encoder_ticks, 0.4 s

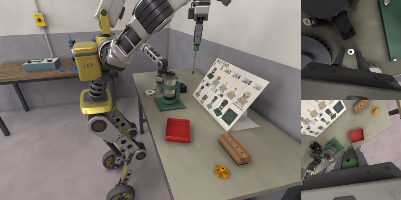R joints 155 53 -126 92 -53 109 63, 374 -314 449, -1 0 -100, -50 -87 1, 32. L joints 82 34 -110 100 78 -67 23, 412 134 14, 0 0 -100, -73 -68 0, 36. Torso joints 371. Base. Camera -27 -910 565, 27 83 -49, 95 -32 -2
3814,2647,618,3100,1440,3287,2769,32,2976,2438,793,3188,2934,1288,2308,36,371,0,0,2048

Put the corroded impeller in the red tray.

3814,2648,618,3101,1440,3286,2770,23,3094,2479,854,3271,3041,1181,2308,36,371,0,0,2048
